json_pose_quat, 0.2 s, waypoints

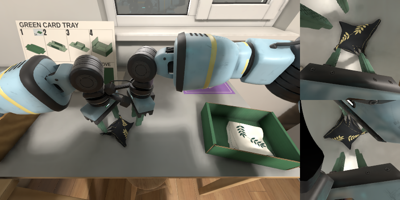R 480 48 812, -8 17 -98, 91 42 0, 32. L 476 146 793, 0 -1 -100, -89 46 0, 57. Base. Head 0 46. Camera 238 0 1153, 70 0 -71, 0 -100 0
{"right": {"position": [0.480, 0.048, 0.812], "rotation": [0.078, -0.536, -0.839, -0.053], "gripper": 0.032}, "left": {"position": [0.476, 0.146, 0.793], "rotation": [0.001, 0.519, -0.855, 0.003], "gripper": 0.057}, "base": [0.000, 0.000, 0.000], "head": [-0.001, 0.799]}

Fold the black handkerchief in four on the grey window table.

{"right": {"position": [0.482, 0.052, 0.800], "rotation": [0.082, -0.533, -0.841, -0.050], "gripper": 0.029}, "left": {"position": [0.477, 0.147, 0.777], "rotation": [0.004, 0.520, -0.854, -0.008], "gripper": 0.058}}
